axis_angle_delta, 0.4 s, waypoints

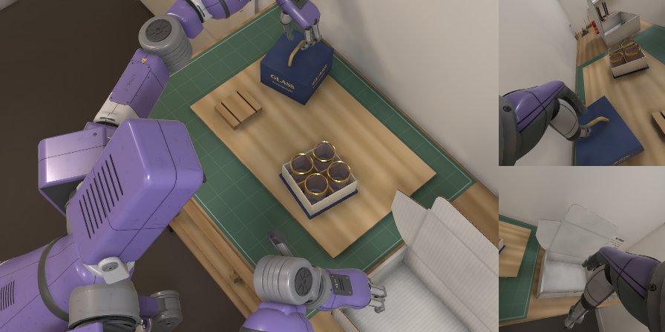R 492 -139 300, 0 0 -100, 100 0 0, 96, tips 15 -12 123, 21 106 124, 4 106 125, -13 107 122. L 547 539 156, 0 0 -100, -73 68 0, 23, tips 15 -28 124, 24 -65 125, 6 -66 125, -10 -40 67. Base. Camera 316 -478 1463, 4 47 -88, 99 -15 -3

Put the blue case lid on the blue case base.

right position: 0.0 0.0 0.0
left position: -0.1 0.1 -3.1; rotation: 0.79 0.11 0.60 0.2; thumb: 0.0 0.0 0.0; index: 0.0 0.0 0.0; middle: 0.0 0.0 0.0; ring: 0.0 0.0 -0.1
base: 0.0 0.0 0.0
